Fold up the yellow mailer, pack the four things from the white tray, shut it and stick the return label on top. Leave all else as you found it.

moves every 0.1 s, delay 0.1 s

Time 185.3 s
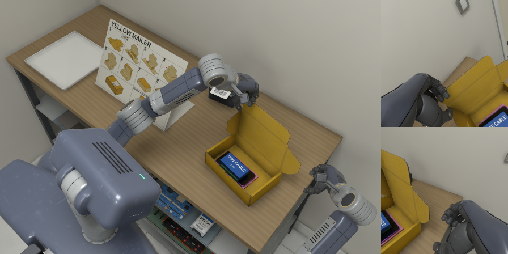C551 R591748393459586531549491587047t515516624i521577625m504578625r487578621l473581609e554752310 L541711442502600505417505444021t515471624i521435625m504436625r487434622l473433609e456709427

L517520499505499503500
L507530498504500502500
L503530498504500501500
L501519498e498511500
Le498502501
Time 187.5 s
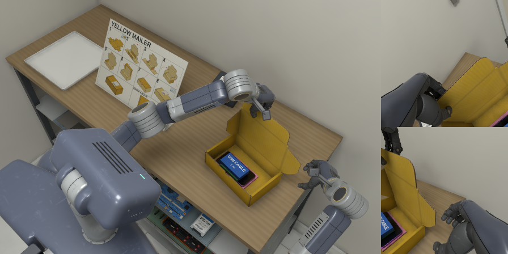C551 R587748398460586531548491587047t515516624i521577625m504578625r487578621l473581609e553752313 L551722442495599514417503444007t515466624i521444626m504444625r487442622l473442610e463710423

R489500507 Lt500496501m500504500r500505500
R483501498504503498500 L498500500t500496500i499500500
R476503489508507495500 L498501500499500501500t501491497i499505498m500502499r500506500l500504500
R475504488511509493500 L498501500t502481492i499510495m500504497
R476504491512509492500 L498500500500500500500t503474488i499515493m500507496
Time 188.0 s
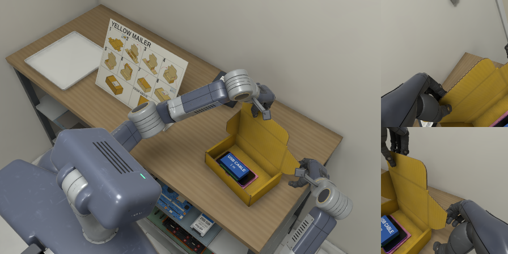C551 R579749399465585538552484584047t515516624i521578625m504578625r487578621l473581609e546759310 L551722442494599513417503444000t515462625i521447625m504448626r487449622l472448610e463709423

R478504496511510490500 L499500500t503474488r501506497
R479504499510510489500 Lt503473488m501507497r502507496l501502499
R479504501508510488500 L499500500i497512495l501503499
R480504503506511488500 Lm501506497
R480504507506511487500 Lt504472487r501506497
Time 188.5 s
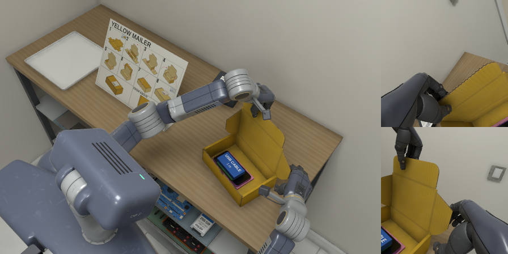C551 R570751397490580559562458567048t515516624i521579625m504578625r487578621l473581609e523771301 L551722442494599513417502445000t515463624i523451624m505450625r487450623l472450610e463709423

R481504509506510487500i500497500
R482504511505510486500
R483505513503510485500i501498501
R484505515502509484500
R486505518502507484500
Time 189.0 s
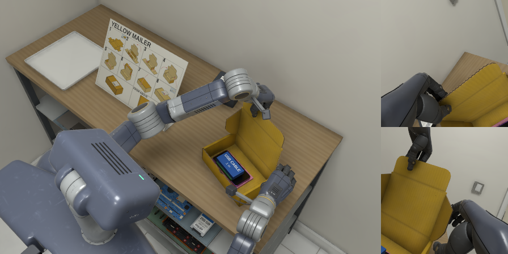C551 R563752401523572565561437548047t515516624i520577625m504578625r487578621l473581609e507775295 L551722442494599513417502445000t514463624i521451624m505450625r487450623l472450610e463709423

R489505520501507484500
R491506521501508484500
R494505523501509485500i502501500
R498503525502510485500
R505501527501509487500i502503500
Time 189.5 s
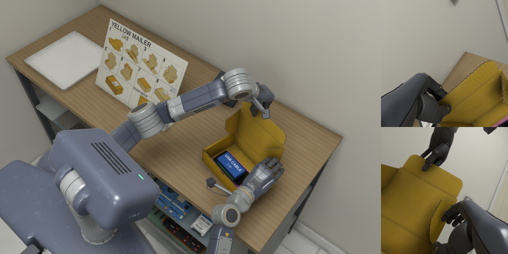C551 R559754410553559561547420537046t515516624i521575626m504578625r487578621l473581609e507774297 L551722443494599513417502444000t515462624i521450625m505450625r487450622l472451609e463709423

R510500526500508491500i501504500
R509499516500505495500i501504500
Ri500505500 Li498515494m500505498
hold
R500499500i500506500
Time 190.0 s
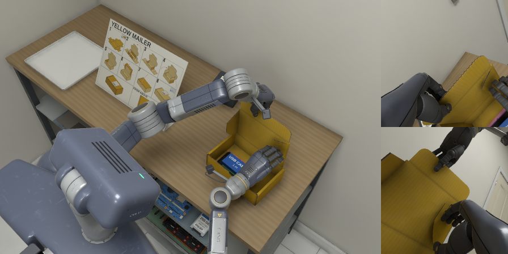C551 R563754420567550555539413531046t515516624i522575625m504578625r487578621l473581609e514773307 L551723443494599513417503444000t516461624i522448626m505450625r488453621l473452609e463709423

hold
R500499499499500501500t500503500i500500501m500497500r500497500l500496500 Lt502474488i498516492
R497496490497496503500t500511500i500490501m500488500r500488500l500487500
R495491478494492507500t500512500i500489500m500488500r500488500l500487500 L499500498501500500500
R501489467492491508500t500511500i500486500m500488500r500488500l500488500 L499500498504498496500
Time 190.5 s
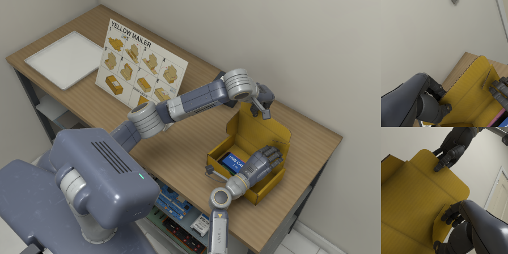C551 R562753418565552555540415534040t515519624i521574626m504574625r487574622l473575609e513773305 L551723442494599513417503444000t516461624i522448626m505450625r488453621l473452609e463710423

R510488462492491508500t500510500i500489500m500489500r500489500l500490500 L500501499507496492500
R517489460492492508500t500509500i500494500m500495500r500495500l500495500 L501501500509495490500
R519490460492492507500t500503500i499496499m500495499r500496500l500496500 L501502500510495489500
R521491464491492507500t500503500m500498500r500498500 L502503500511496488500
R524491471489491508500t500504499i500496499m500498500 L502504501512497487500
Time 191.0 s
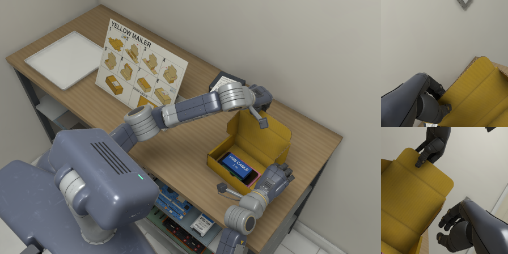C551 R567748398547569555545427552009t515535624i521558625m504559625r487559622l473561609e506775295 L552722443507596526423522440000t515462624i522449625m505450625r487451622l473451609e459716424

R525491483487491509500t500501500i500499500e543494517 L503506502512498487500i497514494e485519503
R526493499487492509500t500506498i500498499m500498499 L504508502512499486500l502504498e484520502
R527494511486493509500t500500501i500501501m499500500 L504511503512499486500
R526494517486493509500t500504499i500499500m500499500 L504513504512499486500r502507497l505506497
R524494517487494509500t501509497i500495498m500497499 L504515505512499487500
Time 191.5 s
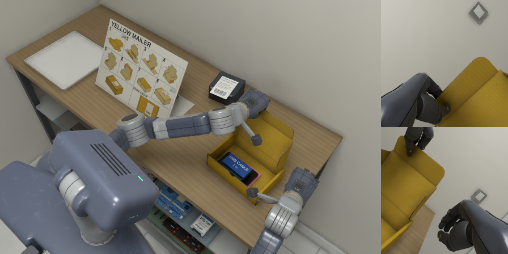C551 R580745392527586543545449573002t515539623i521555625m504556625r487558622l473559609e528770304 L554723444528583547433552448000t513461623i517449625m504449625r487450622l471448610e452725425

R522495515488495508500t500498500i500501500m500501500 L505516505512499487500
R516496511491497505500 L505518505512499486500
R507498505496499502500m500502501 L506519505512499486500t505475489i503515493r501506497l504503498
R501499501 L506520504512499486500e493522489
Rt500499501 L506520504512500487500i502516493m500507496l501500500
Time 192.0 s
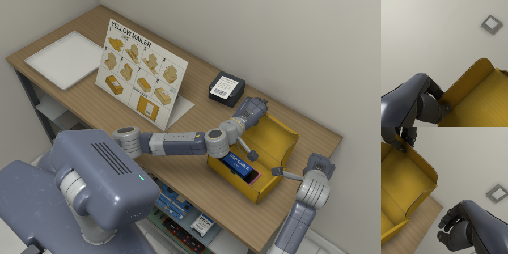C551 R590743398514595527544469584005t515537624i521556625m504557625r487558622l473559609e546757314 L557727448546561565449578463000t514461623i517448625m504449626r487450622l473451609e445738421

L507520504512500487500
L508522504512500487500t503476489i499515493l498498501
L510523502512501488500i494513494m500506497r501504498l499499500
L509523503512501489500
L507518501509501491500t500475488i496516493
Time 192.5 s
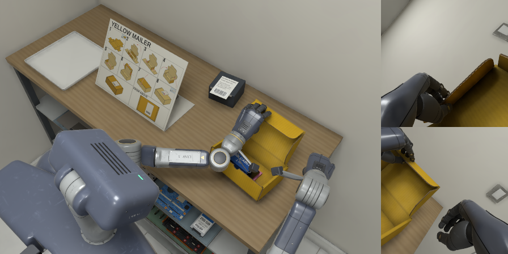C551 R590743399514595528544469584006t515536625i521557625m504557625r487558622l473559609e546757314 L561735452557531576471594483000t517461624i524447626m504449625r488452621l473450609e445746416

L503511499504501496500t502476489i499518492
hold
L501506497t499476489i493515494
hold
Li493517492
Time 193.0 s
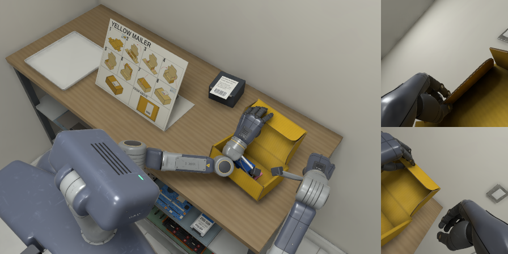C551 R590743398514595528544469584006t515536625i521557625m504557625r487558622l473559609e546758314 L562737453559518578480598492000t518461624i526447626m503449625r488452621l473450609e449745415

hold
Li497519491m502508496
hold
R500500499
hold
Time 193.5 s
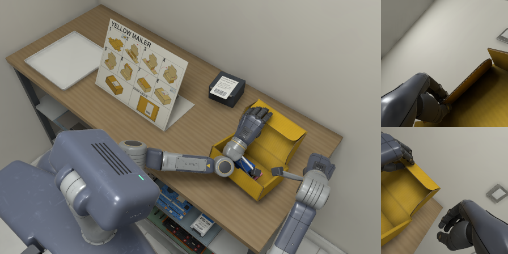C551 R590743398514595528544469584006t515536625i521557625m504557625r487558622l473559609e546758314 L563738452560519578480598492000t516460624i521446626m504448626r488451622l473450609e449745415

hold
hold
L489494488494500506500t500487495i499511496m500505498r500502499
L478483478489500511500t500499500i500501500m500501500r500501500e475511502
L473476473487500513500t500501500i500499500m500499500r500499500l500499500e476509502
L473473473487500513500t500502500i500498500m500497500r500497500l500497500e485503502
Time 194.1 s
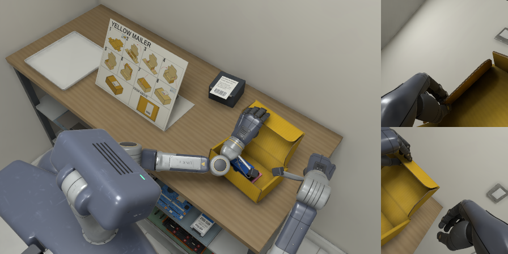C551 R590743398514595528544469584006t515536625i521557625m504557625r487558622l473559609e546758314 L559734448558529576473595485000t515461624i521446626m504447626r487451622l473450609e443748415

R500499500 L474474474487501513500t500503500i500495500m500496500r500496500l500495500e493497505
L475477475487502513500t500506500i500491500m500491500r500491500l499490500e499491508
L476478475487502513500t500516500i500485500m500485500r500481501l498483501
L479480478487502512500t500522500i500481499m500483499r501480500l499479501
L493482489487501509500t500517500i500484499m500487499r500480499l500484501
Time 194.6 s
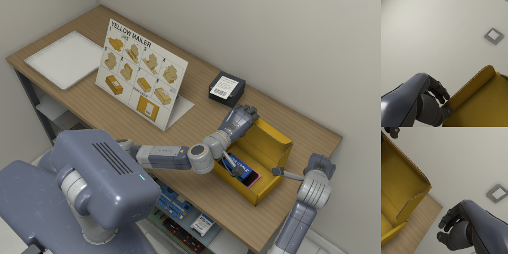C551 R590743399514595528544469584006t515536625i521557625m504557625r487558622l473559609e546757314 L545723434549559564451580464019t515470624i521436626m504437626r487439622l472439609e439746418

L506483502487500506500m500488500r500488499l501488500
L513484509487500504500m500493500l501492499
L514484510488500504500
L513483510488500504500
L512484510488500504500l500499500
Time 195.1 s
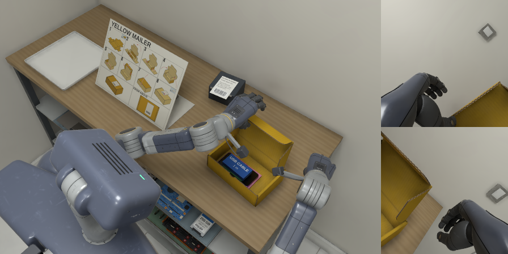C551 R590743399514595528544469584006t515536625i521557625m504557625r487558622l473559609e546757314 L547715433541578547442562448052t515487624i521420625m504420625r487420621l472418609e450735421

L512491510490500505500e514478503
L512499511492500506500
L512503513493500507500
L512504513493500507500
L511509512491500509500
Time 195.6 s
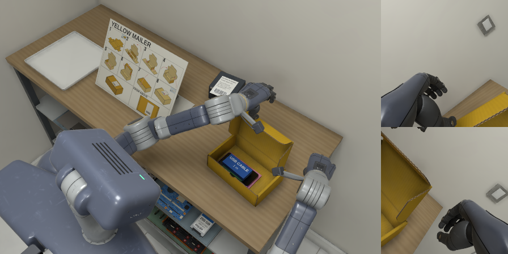C551 R590743398514595528544469584006t515536625i521557625m504557625r487558622l473559609e546757314 L554712438533589533437546438052t515487624i521420625m504420625r487419621l472417609e459724422

L510513510489500511500
L505509506493500507500
L501502502498500502500
hold
L498499499
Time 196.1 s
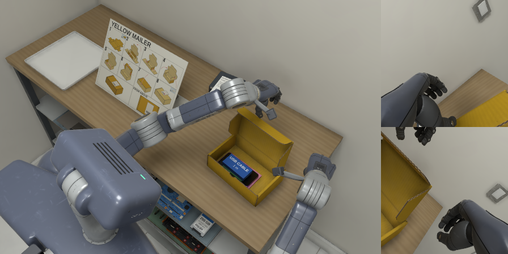C551 R590743398514595528544469584006t515536625i521557625m504557625r487558622l473559609e546757314 L558717443519596519431527433052t515487624i521420625m504420625r487419621l472417609e464718420

hold
hold
R499501509498499505500 L496508493497500503500
R498503519496497510500 L493516486494501506500
R498503526494496513500 L491519485492501508500
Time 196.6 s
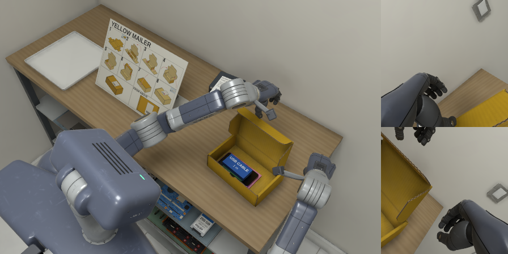C551 R590744400511596527545471585006t515536625i521557625m504557625r487558622l473559609e547756315 L558718442517597517431525432052t515487624i521420625m504420625r487419621l472417609e464718420

R498504529493496514500 L488519486491500510500
R496505532493496515500 L487520487490500511500
R494507533494496515500 L487520488490500511500
R488512536496497511500 L487520488490500511500t501500500
R482518538497498507500 L487520489491500510500e501501499
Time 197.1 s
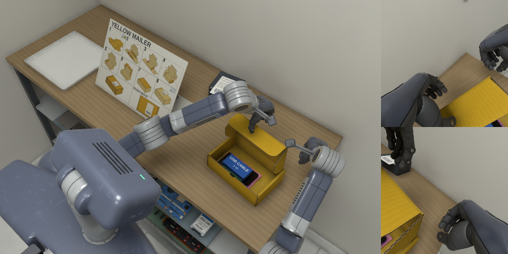C551 R588747416483598514542495590006t515536625i521557625m504557625r487558622l473559609e554742329 L552729434500600500428500431052t515487624i521420625m504420625r487419621l472417609e466720418

R476524537 L487519489495500504500
R473526535 L486517490501500498500
R471529532 L487515489507500493500
R471529530 L487514489510500490500
R472529528 L488513489510500490500
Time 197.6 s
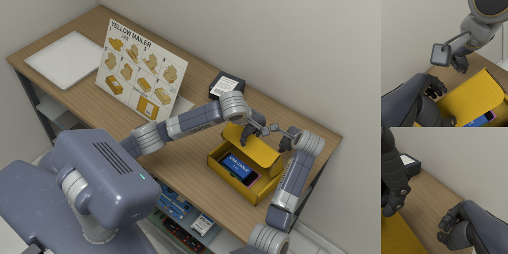C551 R575760435476597510541500591006t515536625i521557625m504557625r487558622l473559609e547739340 L545739428496600496428495431052t516487624i521420625m504420625r487419621l472417609e462727418

R475527523 L490512491509500490500
R481523512 L492514492509500490500t499500500
R487518501 L493516493509500490500
R493510497 L493518493510500490500t499500501
L493520493511500489500e472526490
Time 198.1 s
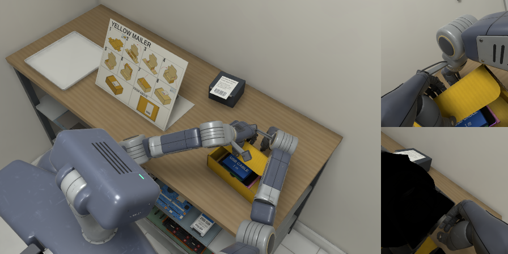C551 R564773445477597511541500591006t515536625i521557625m504557625r487558622l473559609e541742343 L541746424514598513429519432052t515487624i521420625m504420625r487419621l472417609e450742416

L495520495510500489500
L496517497509500491500t500498500
L498510498506500495500t500496499i500502500m500501500r500505500l500506500
Lt500492499i500504500m500502500
hold
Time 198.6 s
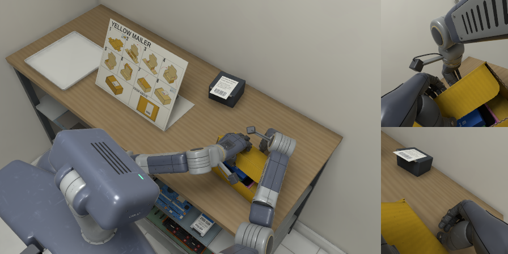C551 R563774444477597511541500591006t515536625i521557625m504557625r487558622l473559609e540743343 L539754422529592528434540437054t515488625i521420625m504420625r487421621l472419609e439754411

Li500504500m500503500r500501500l500502500
Lt500493500i500504500l500502500
L500501499500500499500t500494500m500502500
L496507497504500496500t500498500i500501500m500501500l500499500
L492514493507500493500t500501500i500499500m500499500r500499500l500498500
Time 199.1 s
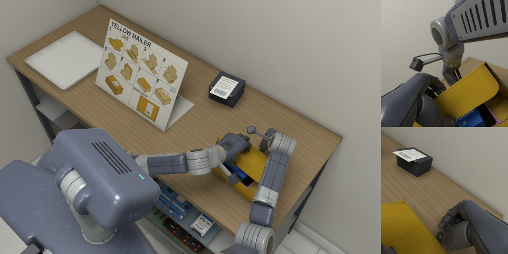C551 R563774444477597511541500591006t515536625i521557625m504557625r487558622l473559609e540743343 L539754422529591529434541437050t515487625i521421625m504421625r487423622l472424609e438754411

L492515492503500497500t500503500i500498500m500497500r500498500l500496500
L494513494496500503500i500499500
L496509496491500509500
L498506498488500513500l500496500
L500505499487500514500t500494500i500503500m500502500l500501500
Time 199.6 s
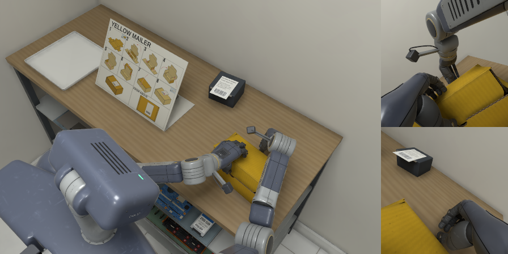C551 R563774444477597511541500591006t515536625i521557625m504557625r487558622l473559609e540743343 L536761419529592528434540436059t515492625i521418625m504417625r487420622l472420609e434758407

L501504500487500514500t501493500i500504500m500502500r500501500e520482513
L502505501487500513500t500499500i500498500m500500501r500497500l500497500e520481512
L504505503488500512500t500501500l501496500
L505506505491500509500r500497500l501496500
L506506505495500505500l500498500
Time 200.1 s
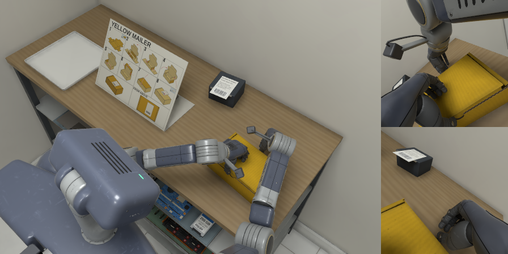C551 R563774444477597511541499591006t515536625i521557625m504557625r487558622l473559609e540743343 L536764419505600505428507431055t515489625i521418625m504419625r487419622l472417609e445749413

L504504503498500502500
Lm500497500
Lm500496500
Lm500496500
R500499500t500497500i500503500m500503500r500503500l500503500 L499501501t500496500i500503501m500502501r500503500l500504500
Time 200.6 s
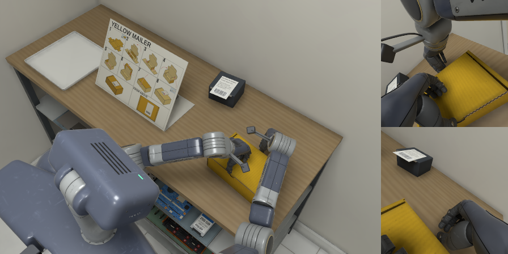C551 R563774444477597511541500591006t515536625i521557625m504557625r487558622l473559609e540743343 L537765420500600500428500430056t515490625i521419625m504419625r487418622l472415609e448747413

R502490501t500491500i500509500m500509500r500509500l500508500 L496488505t500499500i500505501m500510501r500505500l500511500
R504480501l500508500 L493473511501499500500i500505500m500510500r500505500l500505500
R506472495 L488471525504497496500t500501500i500506500r500505500l500505500
R509468487 L484480539506495491500t501490499i500506499m500501499r500506500
R511468481 L483488548507493489500t500498500i500503500m500501500r500502500e472506507
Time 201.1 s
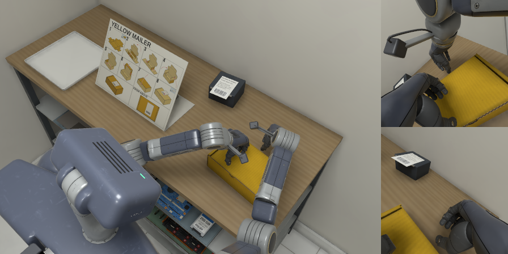C551 R565767444477597511541500591022t515528625i521565625m504566625r487566622l473568609e542740344 L535757426502600502430503429048t515489625i521425626m504427625r487423622l472423609e447745416

R510470478499501499500 L484493551508492489500t500495500r500502500
R508476473498502497500e512500489 L485496551509492489500t500495500
R505481468497502495500 L485496551509492488500
R500488464496503494500 L484496550509492488500t500491499i500505499m500502500
R497493463495504493500 L484496550509492488500t500499500i501500500m499500500
